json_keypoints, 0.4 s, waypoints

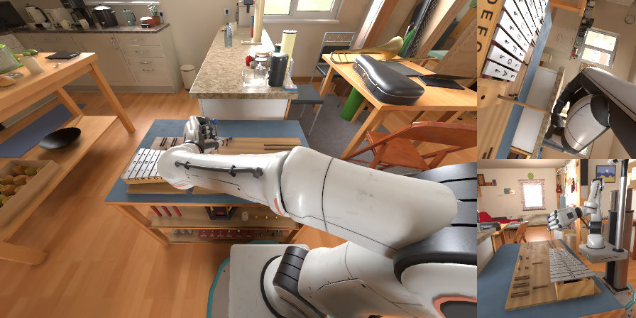R 514 241 936, 68 -61 -41, 67 74 3, 0, tips 25 55 154, 27 76 157, 10 62 94, -14 60 83, -31 58 75. Base. Head 0 48. Camera 19 157 1349, 67 0 -74, 0 -100 0
{"arm": {"points": [431.7, 313.6, 984.6, 507.0, 233.6, 935.3, 520.4, 248.4, 935.8], "thumb": [24.8, 55.1, 154.2], "index": [26.7, 76.3, 156.9], "middle": [9.5, 62.5, 93.8], "ring": [-14.0, 59.5, 83.1], "little": [-30.8, 57.5, 75.1]}, "base": [0.0, 0.0, 0.000], "head": [0.001, 0.836]}

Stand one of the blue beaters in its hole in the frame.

{"arm": {"points": [424.6, 315.0, 974.3, 501.2, 234.5, 927.8, 514.6, 249.3, 928.6], "thumb": [25.6, 59.0, 152.7], "index": [26.9, 73.2, 156.0], "middle": [9.5, 62.7, 93.4], "ring": [-14.1, 59.7, 82.9], "little": [-30.3, 57.5, 75.0]}, "base": [0.0, -0.1, 0.000], "head": [0.003, 0.837]}
